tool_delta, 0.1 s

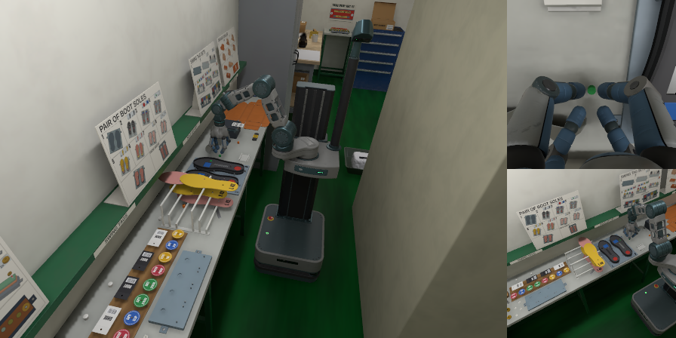R -146 955 1589, 0 100 0, -83 0 -55, 30, tips 0 -25 158, 25 0 157, 0 25 158, -25 0 158. Base. Camera 1855, 3 56 83, 100 -5 0

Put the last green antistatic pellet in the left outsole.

R499501509500500500501t500500500i500500500m500500500r500500500 B500500500
